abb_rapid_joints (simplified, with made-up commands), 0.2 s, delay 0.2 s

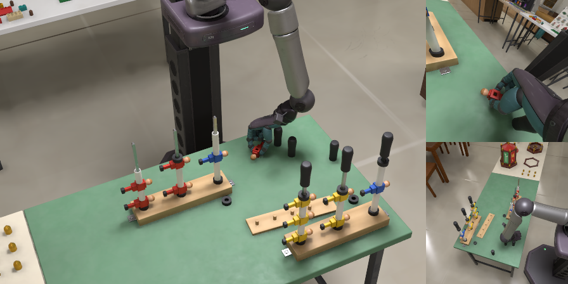R joints -12 72 5 91 142 -56 19, 432 -6 19, 18 -25 -95, -82 -58 -1, 8, tips 15 29 124, 16 61 126, 7 44 63, -10 41 57, -21 40 52. Torso joints 804. Base. Camera 1781 -709 1464, -68 28 -68, 41 91 -4
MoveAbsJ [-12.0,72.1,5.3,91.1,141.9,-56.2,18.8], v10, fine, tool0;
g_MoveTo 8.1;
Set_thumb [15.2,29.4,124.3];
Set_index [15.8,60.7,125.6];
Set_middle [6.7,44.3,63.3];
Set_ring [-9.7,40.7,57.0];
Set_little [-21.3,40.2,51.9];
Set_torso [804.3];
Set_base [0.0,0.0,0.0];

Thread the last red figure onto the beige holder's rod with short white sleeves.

MoveAbsJ [-11.2,65.8,5.7,96.0,141.2,-57.4,17.2], v150, fine, tool0;
g_MoveTo 0.0;
Set_thumb [17.2,47.3,119.2];
Set_index [18.5,43.3,119.5];
Set_middle [6.7,45.0,62.6];
Set_ring [-10.2,43.1,55.8];
Set_little [-21.2,40.9,51.3];
Set_base [0.1,-0.1,0.0];
